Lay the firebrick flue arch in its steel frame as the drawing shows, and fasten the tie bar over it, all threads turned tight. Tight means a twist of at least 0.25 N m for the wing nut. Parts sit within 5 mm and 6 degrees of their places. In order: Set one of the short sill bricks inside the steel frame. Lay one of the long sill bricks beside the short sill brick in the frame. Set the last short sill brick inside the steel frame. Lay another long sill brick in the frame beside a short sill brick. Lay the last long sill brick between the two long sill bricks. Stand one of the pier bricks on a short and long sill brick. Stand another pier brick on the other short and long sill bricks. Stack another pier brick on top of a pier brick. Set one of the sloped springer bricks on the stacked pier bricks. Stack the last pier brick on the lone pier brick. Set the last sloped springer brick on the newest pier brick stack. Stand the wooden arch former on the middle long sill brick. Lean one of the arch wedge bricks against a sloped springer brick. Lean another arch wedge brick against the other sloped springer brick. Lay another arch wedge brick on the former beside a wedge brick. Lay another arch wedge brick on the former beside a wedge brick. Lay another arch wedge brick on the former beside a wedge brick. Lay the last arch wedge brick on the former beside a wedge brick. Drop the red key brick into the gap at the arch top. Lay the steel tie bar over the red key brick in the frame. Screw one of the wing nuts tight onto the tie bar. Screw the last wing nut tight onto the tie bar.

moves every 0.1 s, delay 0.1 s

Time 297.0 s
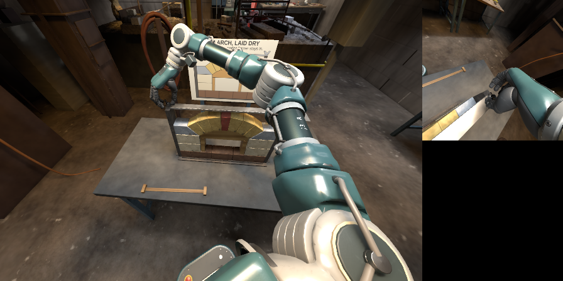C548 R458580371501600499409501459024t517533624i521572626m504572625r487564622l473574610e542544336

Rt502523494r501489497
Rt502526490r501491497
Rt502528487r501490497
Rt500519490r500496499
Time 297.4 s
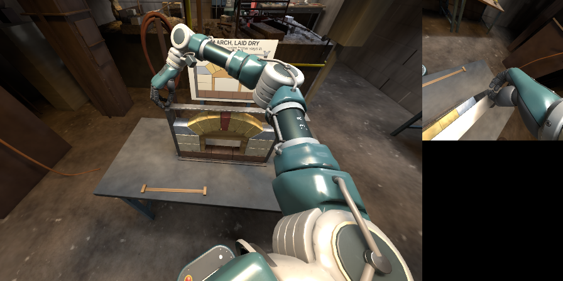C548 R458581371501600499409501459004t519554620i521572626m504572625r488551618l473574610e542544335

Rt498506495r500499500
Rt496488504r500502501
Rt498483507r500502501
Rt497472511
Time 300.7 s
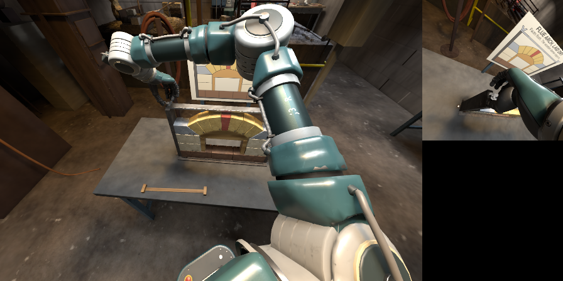C548 R453579375502600499537500593035t513528624i521578626m504578625r487566621l472582610e524519329

R512481500500481500500i500496500m500496500l500497500
R517482500500473500500i500496500m500496500r500501500l500496500
R520485500500468500500i500495500m500496500l500496500e548501499
R522490500500464500500m500496500l500496500e550506498
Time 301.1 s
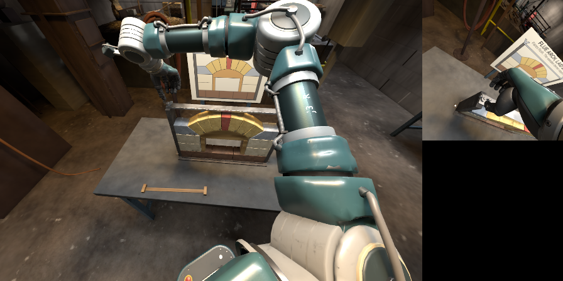C548 R458572376502600499511501599037t515523624i521574626m504574625r487571622l472578609e536518329

R523496499500463500500l500497500e551514498
R524501498500463500500e549520497
R527504499500465500500e546523495
R530504499500469500500e542523493
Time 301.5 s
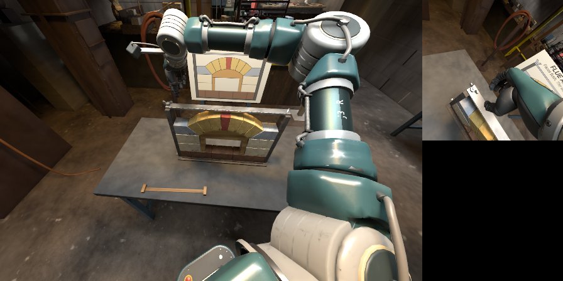C548 R468570376502600499458502591033t515523624i521571626m504571625r487571621l472574609e557522327

R530504499500476501500e534520493
R525504499500484500500
R514502499500492500500
hold
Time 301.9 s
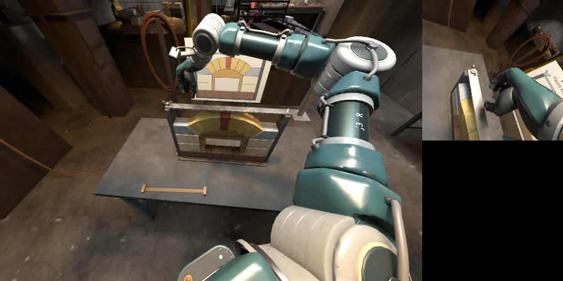C548 R479572376502600499428502570033t515523624i521571626m504571625r487571621l472574609e571530324

hold
hold
hold
B500497498
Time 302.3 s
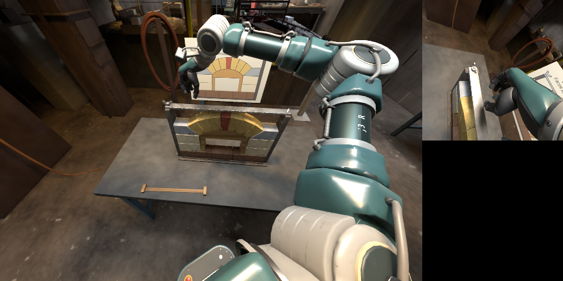C548 R481572376502600499427502568033t515523624i521571626m504571625r487571621l472574609e572531324

B500490491
B499481482
R503500500 B498472472
B497464465
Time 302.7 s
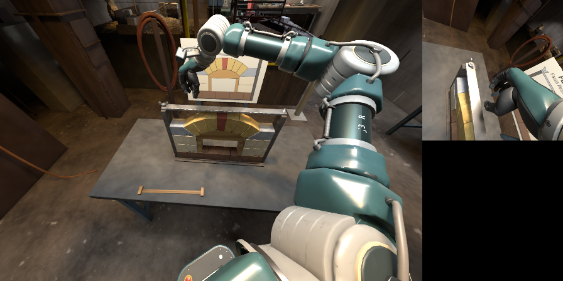C548 R481572376502600499427502568033t515523624i521571626m504571625r487571621l472574609e577531324

B496459460
B496456457
B496455456
B497457458
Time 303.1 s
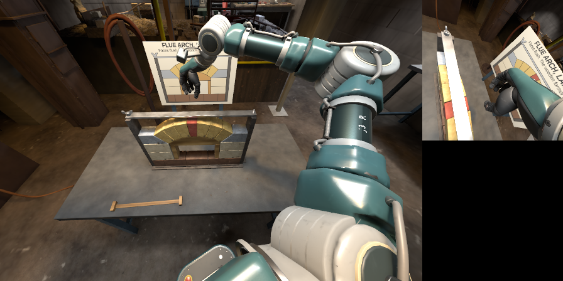C548 R481573376502600499427502568033t515523624i521571626m504571625r487571621l472574609e573531324

B497461461
B497467467
B498474474
B499483484
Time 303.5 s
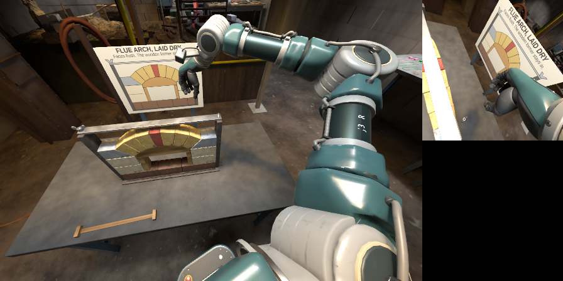C548 R480573376501600499427502568033t515523624i521571626m504571625r487571621l472574609e573531323

B500493493
hold
hold
hold
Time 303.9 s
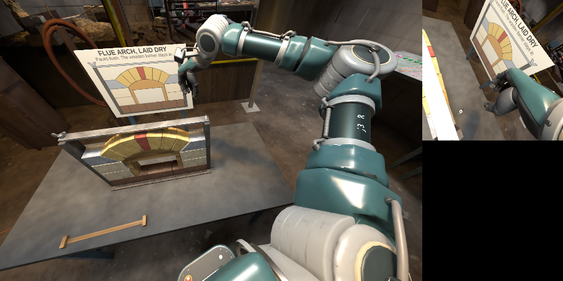C548 R480573376502600499427502568033t515523624i521571626m504571625r487571621l472574609e571531324

hold
hold
hold
hold
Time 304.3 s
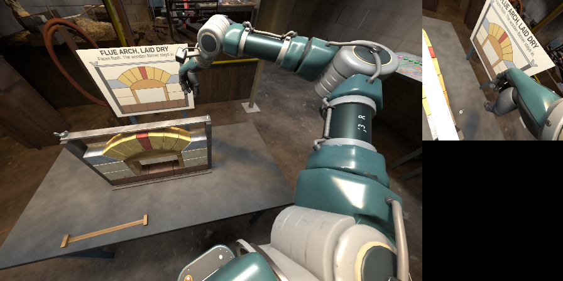C548 R481573376502600499427502568033t515523624i521571626m504571625r487571621l472574609e572531324

hold
R502509499500496500500
R504521499500491500500
R507535500500486500500
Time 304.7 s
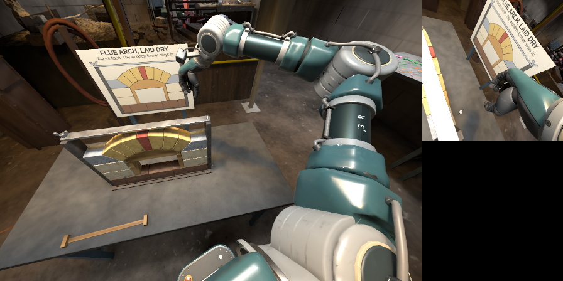C548 R481574376502600499425502567033t515523624i521571626m504571625r487571621l472574609e573532324

R508544500500481500500
R510553500500477500500
R511559500500474500500e502526503
R511562500500473500500e498525504
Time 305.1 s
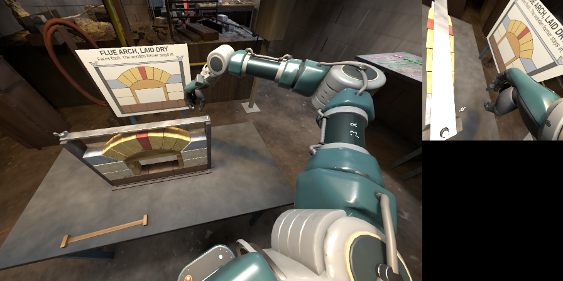C548 R484592377502600498410503544033t515523624i521571626m504571625r487571621l472574609e576542324

R510562499501473500500
R508562498501473500500
R506562499500473500500
R503562499500474500500
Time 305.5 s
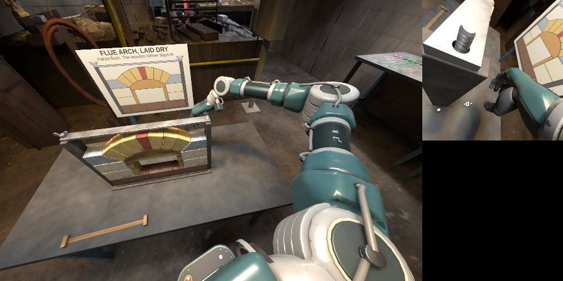C548 R489619376502600498400502505033t515523624i521571626m504571625r487571621l472574609e573553327

R501562498501475501500e471533509
R500558498501478501500e469531507
R500551498501482500500e469530505
R499541498501487500500e472526503
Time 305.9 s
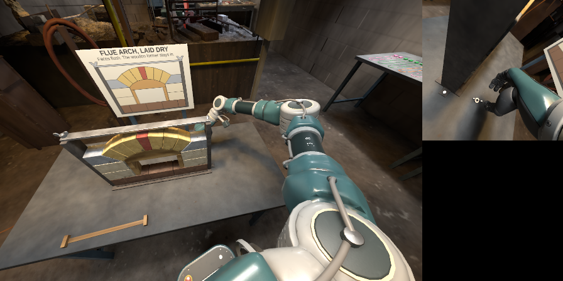C548 R490645376501600498405500470033t515523624i521571626m504571625r487571621l472574609e562568330

R499529498501491500500
R499515498501495500500
hold
R500499499
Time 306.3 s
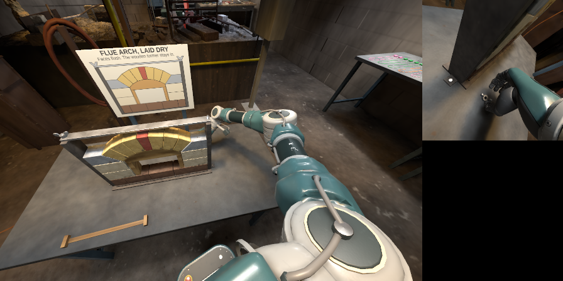C548 R490659375500600498410500456033t515523624i521571626m504571625r487571621l472574609e554576331

hold
R500500499
R500504499500500499500
R501509500
R500512500
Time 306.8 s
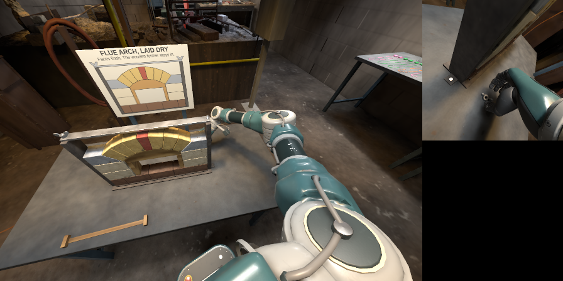C548 R490660376501600499410500456033t515523624i521571626m504571625r487571621l472574609e553576331

R500513499
R500511498
R500507499
R499504499
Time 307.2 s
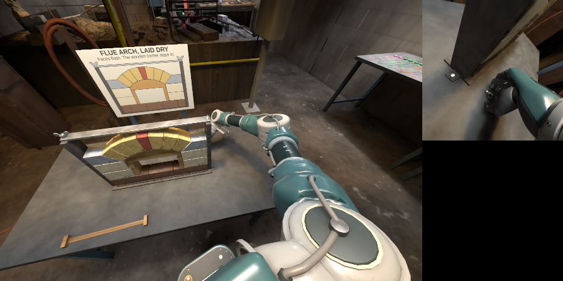C548 R490665376501600498410500456033t515523624i521571626m504571625r487571621l472574609e550580330

R500503498
R500501498
hold
hold
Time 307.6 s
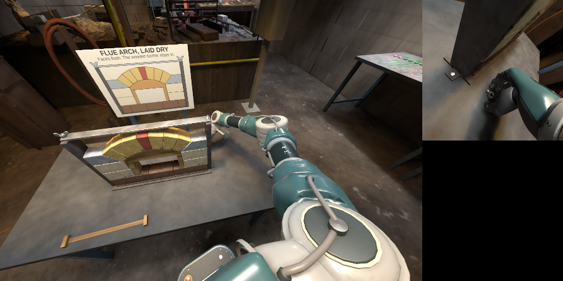C548 R490667376501600498410500456033t515523624i521570625m504571625r487571621l472574609e549581330

Rt500502500i500497500m500498500r500497500l500497500
Rt500504500i500495500m500496500r500495500l500495500
Rt500504500i500494500m500496500l500495500
Rt500504500i500494500m500496500r500495500l500495500
Rt500504500i500494500m500496500r500495500l500495500
Rt500504500i500493499m500496500r500495500l500495500
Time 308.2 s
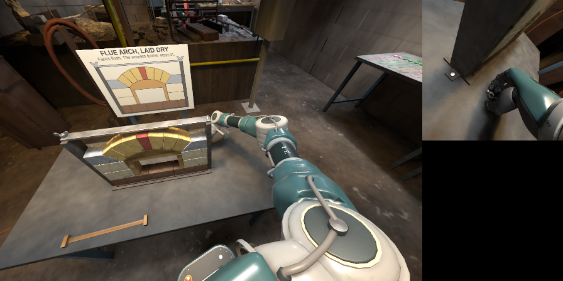C548 R490667376501600498410500456024t515527624i521566626m504566625r487566621l472568609e549581331

Rt500504500i500493499m500496500r500495500l500495500
Rt500504500i500493499m500496500r500495500l500495500
Rt500504500m500495500r500495500l500495500
Rt500505500i500496500m500495500r500495500l500495500
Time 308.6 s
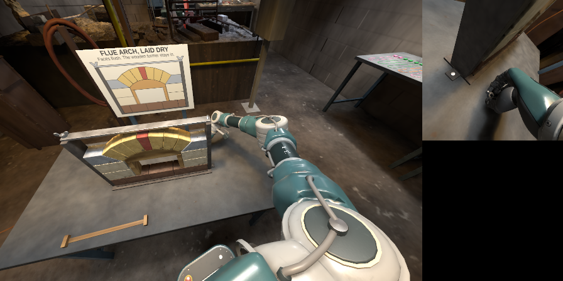C548 R490667376501600498410500456014t515531624i521558625m504561625r487559622l472562609e549581330

Rt500501500i500499500m500495500r500495500l500495500
Rt500504499m500500499
Rt501511497i500496499m500499499
Rt501517494i499493497m501498498
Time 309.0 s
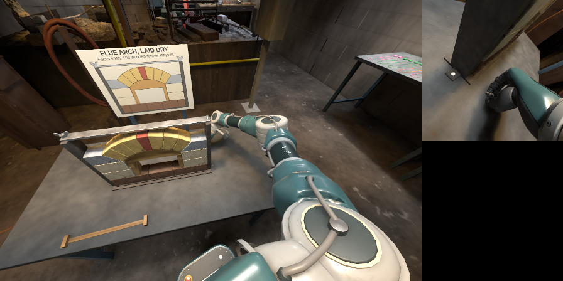C548 R490667376501600499410501456010t515532625i521556625m504558626r487553622l472556609e549581331

Rt501518494i499492497m501496499
Ri499491497m501494498r501498500l501499500
hold
Rr501496498
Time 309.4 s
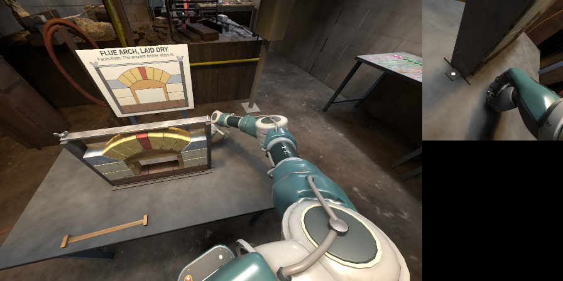C548 R490667376501600499410500456007t516535624i521556625m504558625r487553622l472555609e549581330

hold
R500498499
R500491499500501500500r500499500
R499482498500502500500t499513496
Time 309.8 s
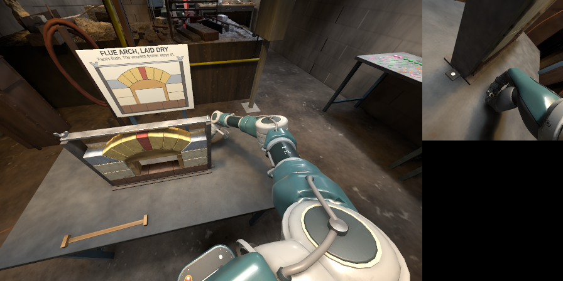C548 R490667376501600498410500456007t517535624i521556625m504558625r488551621l473554609e549581330

R499469498500504500500t498510497i500493497m500496498r500500501e515481503
R499459498500505500500r500499500e519475502
R498448497500507500500t498512496e523472500
R498441496500509500500t498511497e525470498
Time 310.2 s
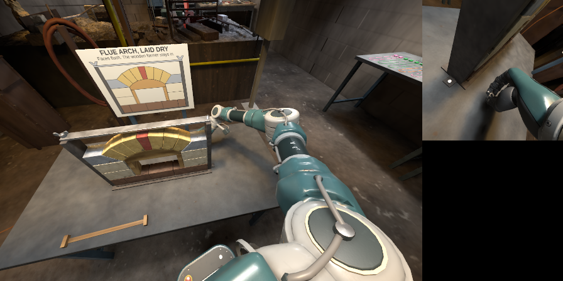C548 R490652376501600498408501462007t516534624i521555625m504558625r487552622l473554609e559570331

R498438495500511500500i499495498e524469497
R498437494500511500500e521471496
R497437493500512500500t499513496i499494498m500495498e520473494
R497437493500512500500t499514495i500493497e518475493
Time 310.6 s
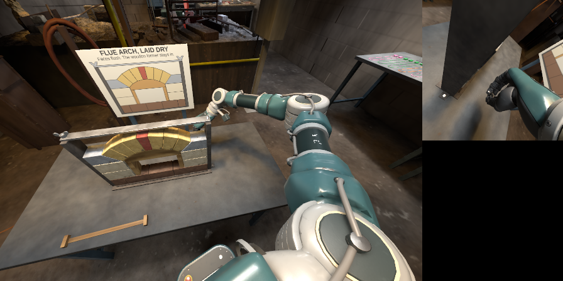C548 R489630375502600499403501475007t516534624i521555625m504558625r487552622l473554609e567560329

R498438491500512500500t499516494i500492497m500494498e516475492
R499437489499512500500e514476492
R501438486499512500500t499515495m501494497r501498499e515477490
R503440483500511500500m501493497
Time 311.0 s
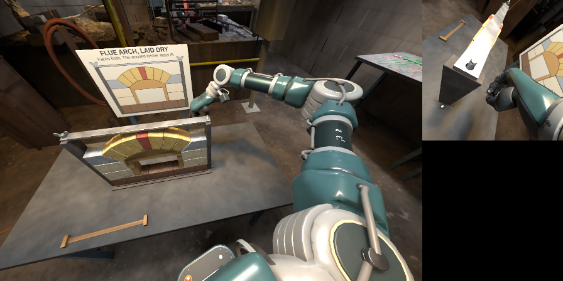C548 R488603372502600499400502493006t516536624i522555625m503558626r487552622l473554609e575548326

R507443477500508500500
R510449471500506500500
R513462467r500497498
R515478467
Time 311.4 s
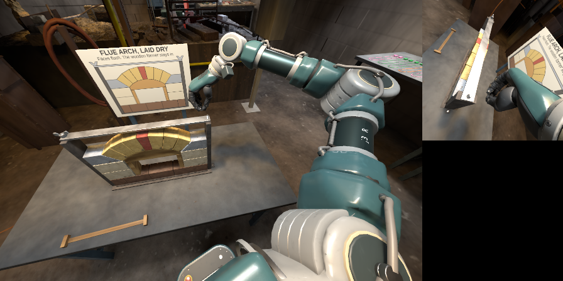C548 R491579363502600499400502506006t516535624i522555625m504558625r488552622l473554609e582541320

R512495475499500500500
R508506484
R503507492t498512496i499494498m500494498
Rt497510497i499495499m500495498r501499500
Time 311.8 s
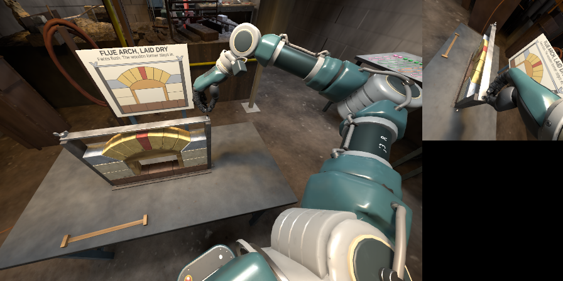C548 R496575353502600499400502507006t516535624i522555625m504558625r487551621l473554609e589543315

R499500498
Ri499495498
Rr500498499
hold
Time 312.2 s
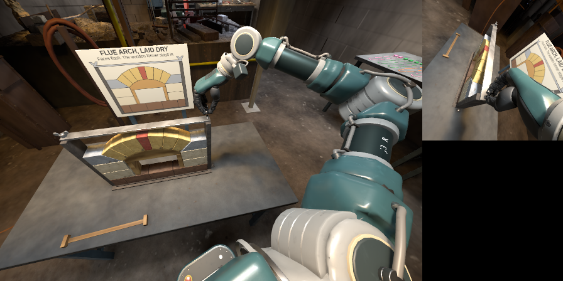C548 R497575352502600498400502507007t516535624i521555625m503558625r488552622l473554609e590543315

R499499498
R498499498
hold
hold
